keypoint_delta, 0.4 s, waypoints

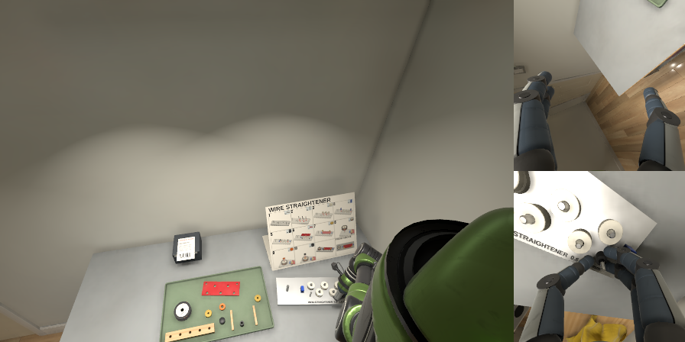R 346 1001 435, 5 100 4, 82 -7 57, 12, tips 0 -16 145, 12 15 147, -12 11 147. L -428 734 91, -48 67 56, 44 74 -51, 126, tips 0 75 145, 12 -74 147, -12 -74 147. Base. Camera 1838, 0 63 77, 100 0 0

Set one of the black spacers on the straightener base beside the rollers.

R500493501504500502497500497t500501500i500500500m500502500 L500500500500500500500500500 B500500500
